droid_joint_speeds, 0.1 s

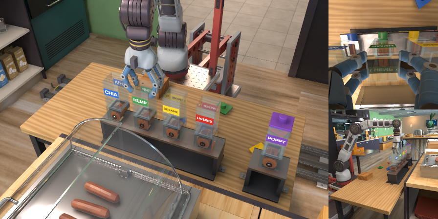R joints -21 26 66 0 87 -75, 880 219 255, -1 1 -100, -11 99 1, 51, tips 19 -34 146, 18 33 146, -18 34 146, -18 -33 146. Torso joints 223. Base. Camera 1538 699 865, -65 -40 -65, -52 86 -1

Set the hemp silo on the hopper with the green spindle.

[0.00, 0.00, 0.00, 0.00, 0.00, 0.00, 0.60, 0.000, -0.102, 0.020, 0.000, 0.132, 0.045, 0.000, 0.142, 0.036, 0.000, -0.132, 0.046, 0.000, 0.000, 0.000, 0.00]
